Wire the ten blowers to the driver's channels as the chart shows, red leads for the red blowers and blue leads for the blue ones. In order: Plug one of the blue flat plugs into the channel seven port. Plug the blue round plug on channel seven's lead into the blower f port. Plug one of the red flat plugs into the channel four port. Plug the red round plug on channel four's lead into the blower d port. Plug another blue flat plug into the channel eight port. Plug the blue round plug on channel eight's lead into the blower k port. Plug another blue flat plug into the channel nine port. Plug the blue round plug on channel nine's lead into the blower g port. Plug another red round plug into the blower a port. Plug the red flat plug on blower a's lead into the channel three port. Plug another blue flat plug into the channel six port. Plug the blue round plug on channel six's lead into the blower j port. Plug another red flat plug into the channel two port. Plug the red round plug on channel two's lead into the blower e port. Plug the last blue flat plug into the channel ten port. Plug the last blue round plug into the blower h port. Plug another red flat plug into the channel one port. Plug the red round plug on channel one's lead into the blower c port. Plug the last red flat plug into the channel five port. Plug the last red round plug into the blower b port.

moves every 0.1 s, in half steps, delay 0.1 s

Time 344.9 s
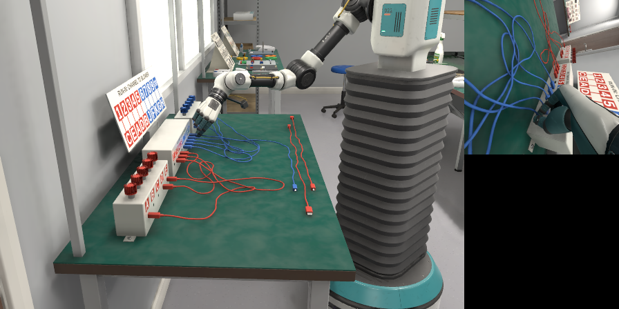C521 R471615612444583503494500400000t517540625i516553626m506544567r490542559l479540554e572570663

Rt497491500i499509500m500500505r500499505
Ri499507500r500500502l500500502
Rt499499500i499505500r500500502
Rt500497500i499507499
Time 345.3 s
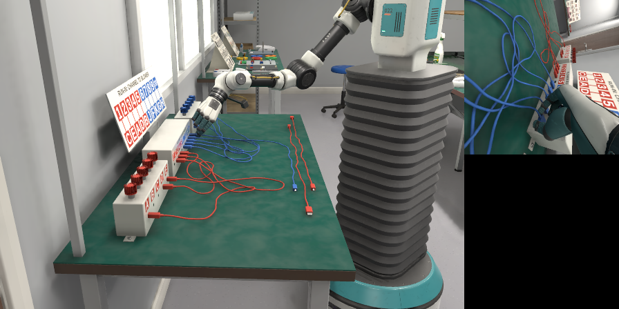C521 R471615613443582503494500400007t515531624i516562625m506544574r490540565l479539559e572570664

R506488499i499503500
R506478499i500501500
R507466501
R507460501
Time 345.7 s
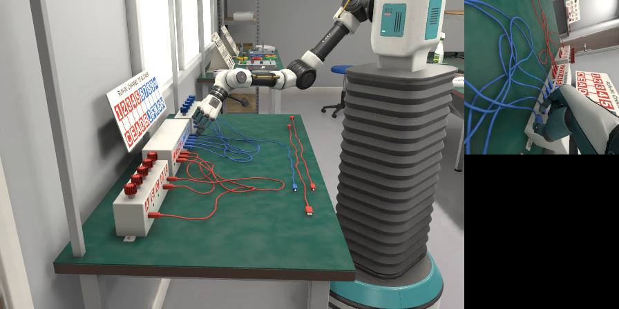C521 R472613612443582503494500400011t515529624i515566625m506544574r490540566l478539560e572570664

R507454501i500499500
R508456499
R508470499
hold
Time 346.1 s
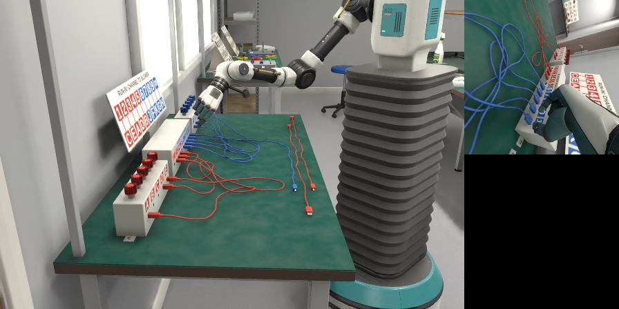C521 R473604612443582503494500400010t515529624i515565625m506544574r490540566l478539560e572570666

hold
hold
R506496502498506496500t501503499i500498499r500500499
R512496505499514492500t501508498i501494498m500500498r500500498l501500498
R518496507499518486500t500502500i500499500m500499500r500500499l501500500
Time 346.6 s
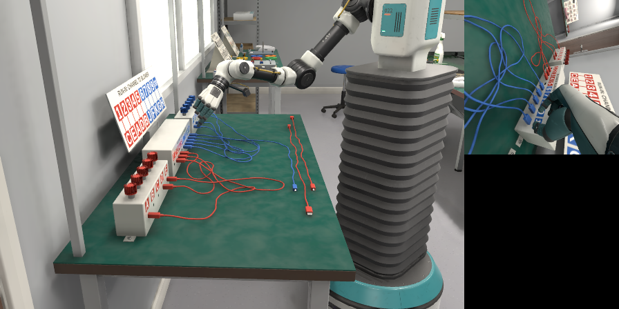C521 R473604613445583504492500400010t515529624i515565625m506544574r490540566l478539560e572571666

R522496508497522482500t500504499i500497500m500500499r500501499l500500499
R524496512495528481500t500504499i500496499m500500497r500500497l500500497
R528498513495530481500t500496501i499502501m500500501r500500501l500500501
R528498513494530479500
